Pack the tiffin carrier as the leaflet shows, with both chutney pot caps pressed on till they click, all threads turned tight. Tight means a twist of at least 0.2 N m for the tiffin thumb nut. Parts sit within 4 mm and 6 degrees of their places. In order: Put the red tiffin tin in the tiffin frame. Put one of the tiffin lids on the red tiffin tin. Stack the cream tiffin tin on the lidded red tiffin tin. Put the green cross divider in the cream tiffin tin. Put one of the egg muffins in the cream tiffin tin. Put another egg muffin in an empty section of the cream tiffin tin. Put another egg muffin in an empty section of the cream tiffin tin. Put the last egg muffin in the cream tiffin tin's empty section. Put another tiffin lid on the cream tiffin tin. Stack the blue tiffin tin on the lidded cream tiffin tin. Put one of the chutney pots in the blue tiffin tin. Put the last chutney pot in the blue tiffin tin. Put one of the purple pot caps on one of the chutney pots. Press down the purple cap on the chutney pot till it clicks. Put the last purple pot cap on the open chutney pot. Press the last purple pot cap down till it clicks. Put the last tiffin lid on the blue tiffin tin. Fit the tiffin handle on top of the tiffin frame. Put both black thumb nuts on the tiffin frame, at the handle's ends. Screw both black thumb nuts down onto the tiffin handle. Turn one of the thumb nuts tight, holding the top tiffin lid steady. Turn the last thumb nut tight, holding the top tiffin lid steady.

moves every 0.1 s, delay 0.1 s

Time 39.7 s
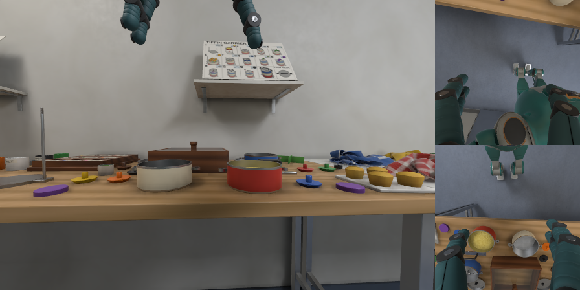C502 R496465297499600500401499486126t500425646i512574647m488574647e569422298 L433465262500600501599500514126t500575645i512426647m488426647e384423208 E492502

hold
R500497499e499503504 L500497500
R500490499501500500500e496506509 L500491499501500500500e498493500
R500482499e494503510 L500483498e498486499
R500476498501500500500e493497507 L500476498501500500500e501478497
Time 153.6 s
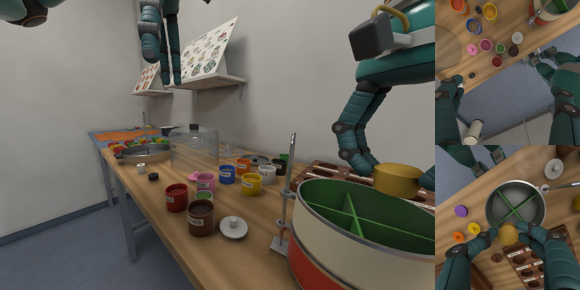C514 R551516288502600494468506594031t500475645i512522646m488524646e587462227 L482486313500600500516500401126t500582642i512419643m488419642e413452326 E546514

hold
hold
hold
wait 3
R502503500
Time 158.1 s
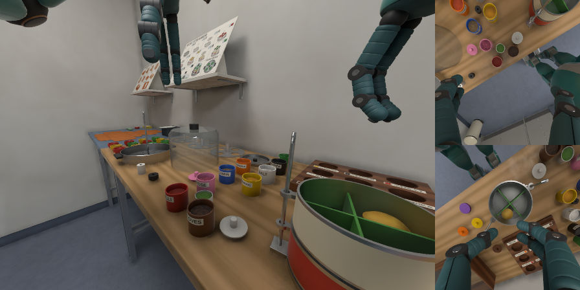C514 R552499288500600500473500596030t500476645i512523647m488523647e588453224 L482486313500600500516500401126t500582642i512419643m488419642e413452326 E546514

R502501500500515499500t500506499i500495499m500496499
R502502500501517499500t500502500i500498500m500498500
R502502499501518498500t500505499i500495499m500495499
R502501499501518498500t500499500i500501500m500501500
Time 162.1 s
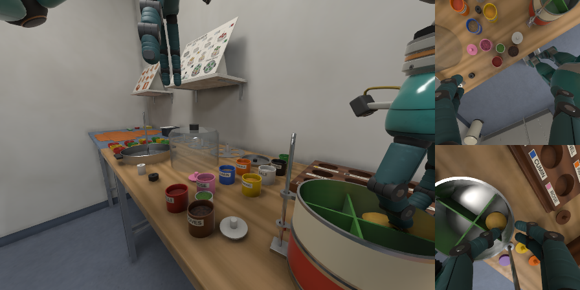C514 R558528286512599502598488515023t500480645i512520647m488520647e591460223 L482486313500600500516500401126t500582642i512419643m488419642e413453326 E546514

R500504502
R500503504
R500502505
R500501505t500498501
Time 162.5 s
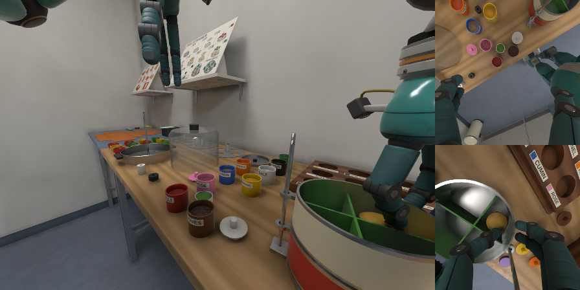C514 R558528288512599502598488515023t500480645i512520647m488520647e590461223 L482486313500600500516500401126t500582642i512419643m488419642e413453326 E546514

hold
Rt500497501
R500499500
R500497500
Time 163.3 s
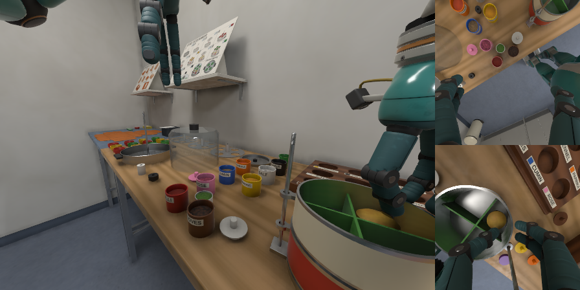C514 R558524288512599502598488515025t500478646i512520647m488520647e589459224 L482486313500600500516500401126t500582642i512419643m488419642e412453326 E546514

R501463501499500505500
R501460500499500506500
R501463500499500505500e498482496
R501470501499501504500
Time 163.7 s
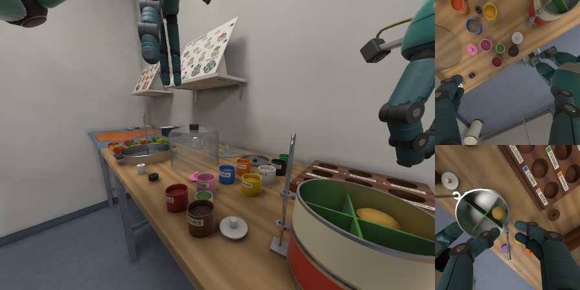C514 R558508288504600501599496515024t500479646i512520647m488520647e589453222 L482486313500600500516500401126t500582642i512419643m488419642e412453326 E546514

R500479501499500503500
R500487500500500502500
R500494500500500501500
R500498500
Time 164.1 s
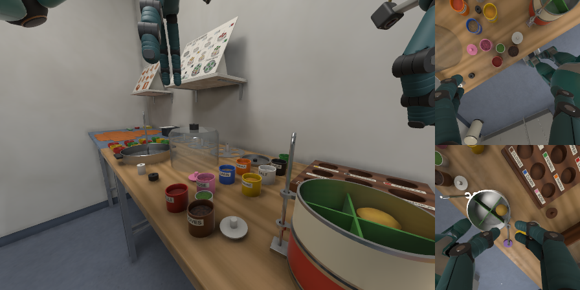C514 R558499288500600500599499515024t500479646i512520647m488520647e589449221 L482486313500600500516500401126t500582642i512419643m488419642e413452326 E546514

hold
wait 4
B501498500
B504494500
B507487500
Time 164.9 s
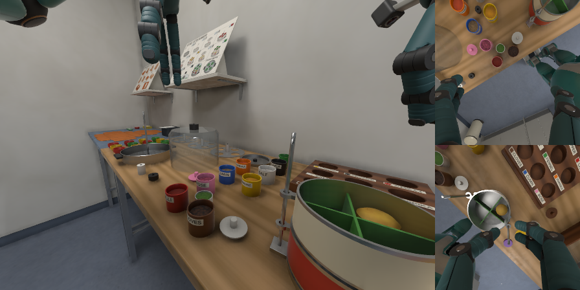C514 R558499288500600500599500515024t500479646i512520647m488520647e589448221 L482486313500600500516500401126t500582642i512419643m488419642e413452326 E546514

B511481501
B514475501
B517471501
B519468501
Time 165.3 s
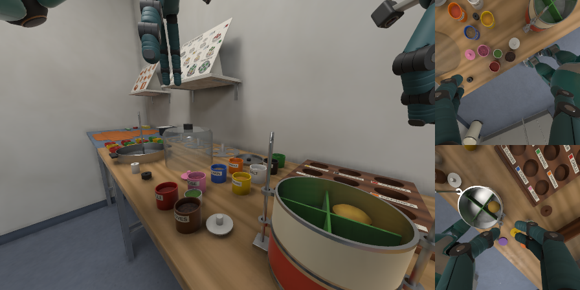C514 R558499288500600500599500515024t500479646i512520647m488520647e589448221 L482486313500600500516500401126t500582642i512419643m488419642e413452326 E546514

B519466501
B519466500
B519468500
B518470501
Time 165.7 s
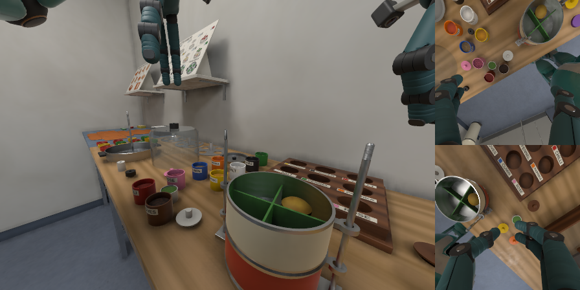C514 R558499288500600500599500515024t500479646i512520647m488520647e588448221 L482486313500600500516500401126t500582642i512419643m488419642e412452326 E546514

B515474501
B512478501
B509484500
B506491500
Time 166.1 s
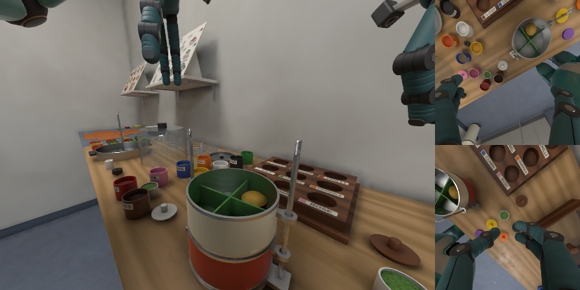C514 R558499288500600500599500515024t500479646i512520647m488520647e588448221 L482486313500600500516500401126t500582642i512419643m488419642e412452326 E546514

hold
hold
hold
hold
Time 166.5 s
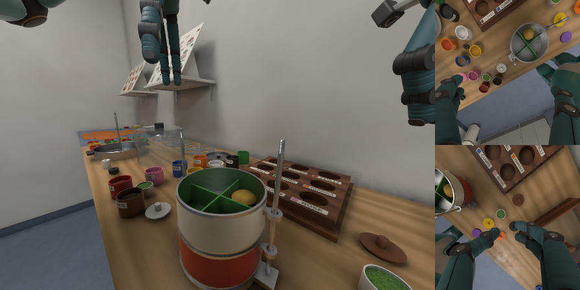C514 R558499288500600500599500515024t500479646i512520647m488520647e589448221 L482486313500600500516500401126t500582642i512419643m488419642e413452326 E546514

hold
hold
hold
hold
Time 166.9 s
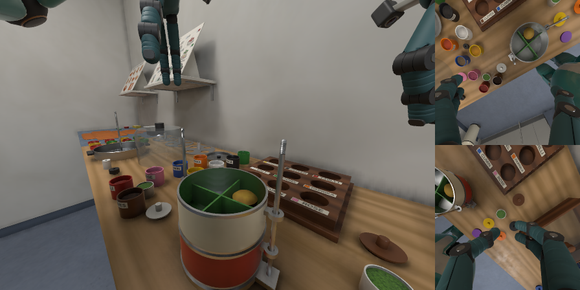C514 R558499288500600500599500515024t500479646i512520647m488520647e588448221 L482486313500600500516500401126t500582642i512419643m488419642e412452326 E546514

hold
hold
R504501495t500495500i500505500m500505500
R508502488500501500500t500489500i500511500m500511500
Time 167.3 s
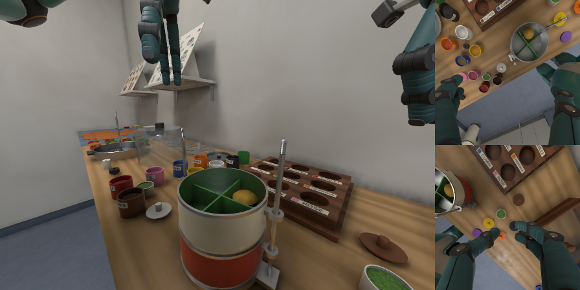C514 R558499288500600500599500515024t500479646i512520647m488520647e589448221 L482486313500600500516500401126t500582642i512419643m488419642e413452326 E546514

R513504480500503500500
R518505473500504501500
R523507465500504501500
R527508459500504500500
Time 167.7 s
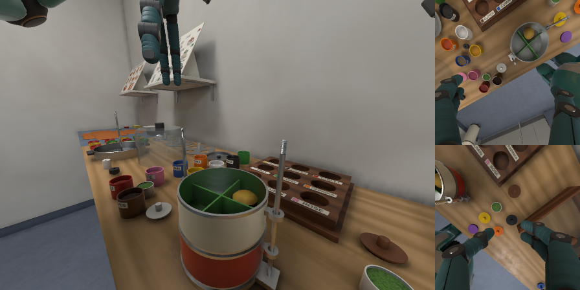C514 R565501278500600501599500511045t500468646i512531647m488530647e595449213 L482486313500600500516500401126t500582642i512419643m488419642e412452326 E546514

R528509457500505500500
R528508457500505501500e517502452
R529508458499505501500e514501451
R529508457499505501500
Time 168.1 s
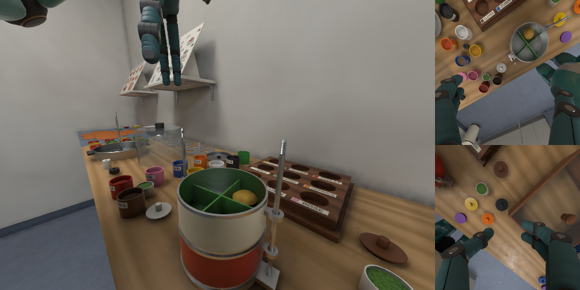C514 R577505260500600502600500504046t500468646i512531647m488531647e604451192 L482486313500600500516500401126t500582642i512419643m488419642e412453326 E546514

R528510457499505501500
R528508457500505500500
R528508457500505500500
R529508457500505501500
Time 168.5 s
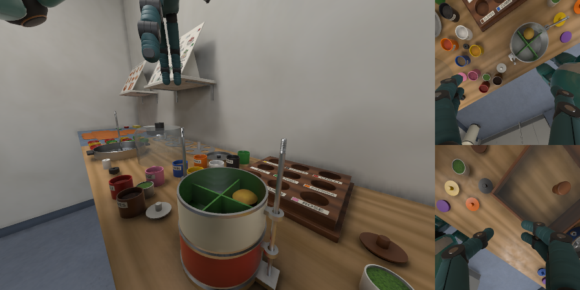C514 R590509241499600502600501496046t500468646i512531647m488531647e608453170 L482486313500600500516500401126t500582642i512419643m488419642e412452326 E546514

R529509458499505501500
R529509458499505501500
R528508457500505500500
R528508457500505500500
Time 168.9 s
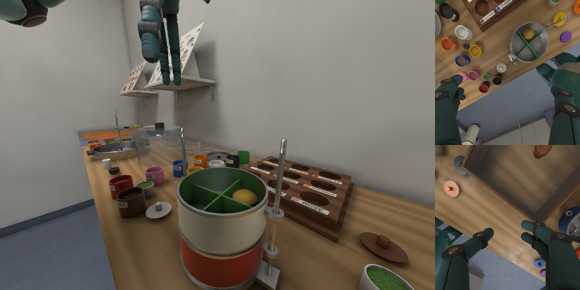C514 R603513222498600502599502488046t500468646i512531647m488531647e605454149 L482486313500600500516500401126t500582642i512419643m488419642e412452326 E546514

R528509457500505500500
R529509457500505501500
R529508458500505501500
R529508458499505500500
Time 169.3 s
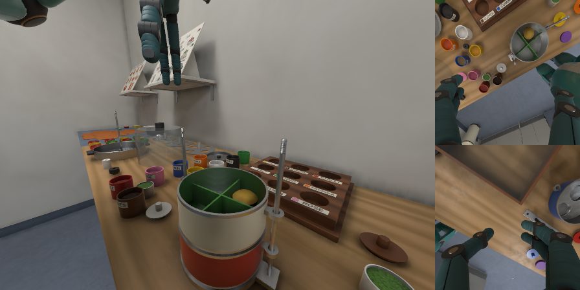C514 R615516203497600502598503481046t500468646i512531647m488531647e597453132 L482486313500600500516500401126t500582642i512419643m488419642e412452326 E546514

R529509457499505500500
R528509457500506500500
R528509457500506500500
R529509457500505500500
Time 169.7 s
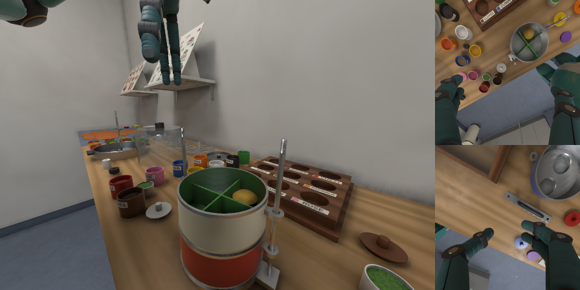C514 R628520184497600502596504473046t500468646i512531647m488531647e590451122 L482486313500600500516500401126t500582642i512419643m488419642e412452326 E546514

R529510458500505500500
R529509458499505500500
R528509458499505500500
R528510457500505500500
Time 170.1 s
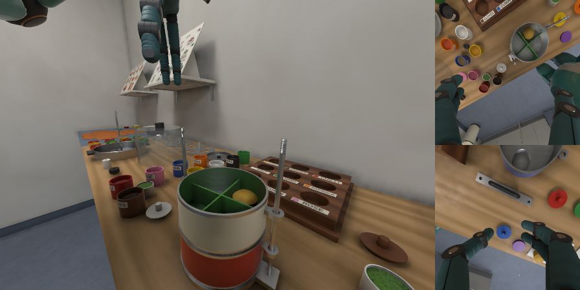C514 R641524165496600502594505465046t500468646i512531647m488531647e586451119 L482486313500600500516500401126t500582642i512419643m488419642e413452326 E546514

R529510457500505500500
R529510457499505500500
R528511458499505500500
R528512458500505500500
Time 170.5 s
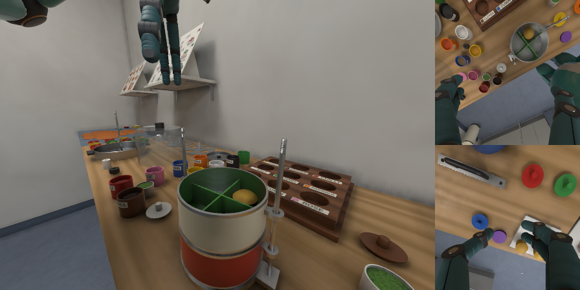C514 R653529146495600503591505458046t500468646i512531647m488531647e588452119 L482486313500600500516500401126t500582642i512419643m488419642e413452326 E546514

R528511458500505500500
R527510459499505500500e518515518
R524509465499504500500
R521506472499503499500
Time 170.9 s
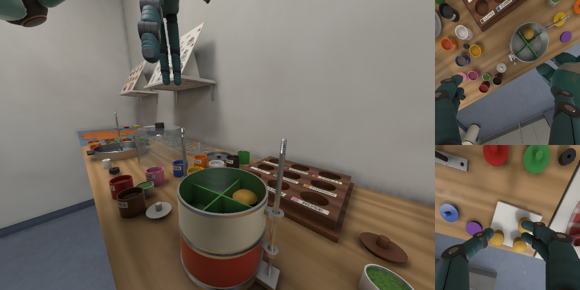C514 R665534129494600503587507452046t500468646i512531647m488531647e594459125 L482486313500600500516500401126t500582642i512419643m488419642e412452326 E546514

R514506478499503500500
R509503487
R505502494
hold
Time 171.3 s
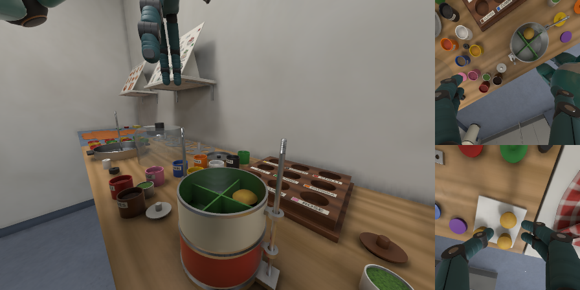C514 R670536121494600504586507449046t500468646i512531647m488531647e601468133 L482486313500600500516500401126t500582642i512419643m488419642e412452326 E546514

hold
hold
hold
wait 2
R499504500
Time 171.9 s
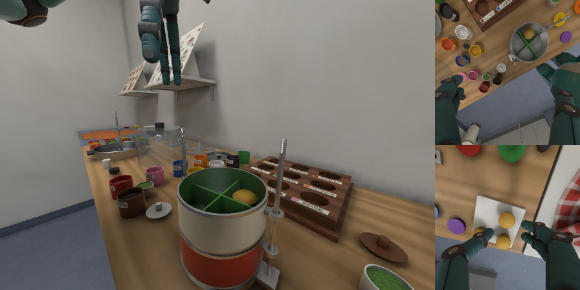C514 R671536121495600503586506449046t500468646i512531647m488531647e601469134 L482486313500600500516500401126t500582642i512419643m488419642e413452326 E546514

R498509500
R498516500
R498519499
R498518500
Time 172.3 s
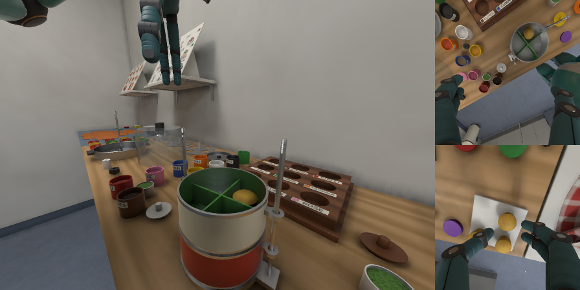C514 R670541121495600503586506449046t500468646i512531647m488531647e601470133 L482486313500600500516500401126t500582642i512419643m488419642e413452326 E546514

R500514500
R500511500
R500508501
R500504500
